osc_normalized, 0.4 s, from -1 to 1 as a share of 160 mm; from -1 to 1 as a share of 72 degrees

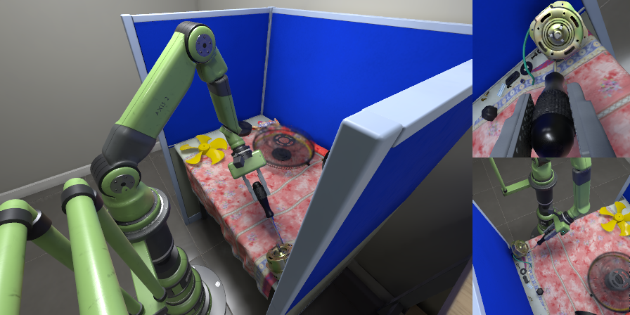R 329 -134 152, -1 -77 -63, -90 28 -32, 31. Camera 47 -410 645, 42 63 -65, 83 -56 0

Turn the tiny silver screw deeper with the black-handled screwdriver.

[0.028, 0.001, -0.009, 0.001, 0.518, 0.488, 1.00]
